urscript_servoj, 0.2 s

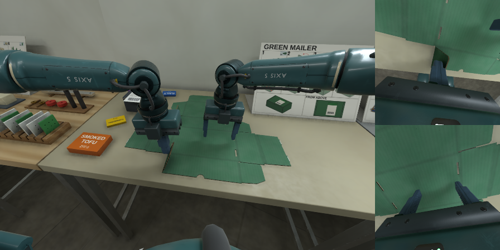R joints 110 13 -114 78 -66 76 -121, 507 -38 39, -1 0 -100, 0 -100 0, 84. L joints 111 41 -105 116 -74 76 -109, 396 119 60, 1 -12 -99, 0 -99 12, 0. Torso joints 341. Base. Head 9 38. Camera 114 13 381, 78 12 -62, 15 -99 0
servoj([1.9145, 0.2230, -1.9873, 1.3700, -1.1560, 1.3275, -2.1184]) # right
rq_move(59) # right
servoj([1.9450, 0.7234, -1.8392, 2.0175, -1.2916, 1.3249, -1.9055]) # left
rq_move(255) # left
set_torso([0.341])
set_base([0.000, 0.000, 0.0000])
set_head([0.1509, 0.6697])

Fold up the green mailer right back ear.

servoj([1.9097, 0.2734, -1.9976, 1.3264, -1.1575, 1.3472, -2.2076]) # right
rq_move(152) # right
servoj([1.9915, 0.7577, -1.8661, 2.0029, -1.2893, 1.4354, -1.9570]) # left
rq_move(162) # left
set_base([0.000, 0.000, -0.0001])
